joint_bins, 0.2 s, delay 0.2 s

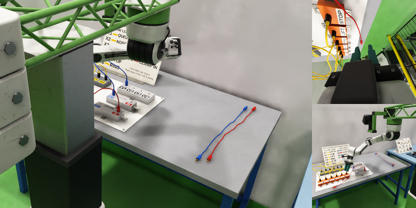R joints -6 71 -108 123 55 -56 -155, 458 480 997, -26 46 -85, -92 -38 8, 26. Torso joints 550. Base. Camera -638 -563 1813, 75 39 -53, 50 -86 8

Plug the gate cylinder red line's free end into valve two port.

120 109 130 108 101 141 132 69 128 128 128 128
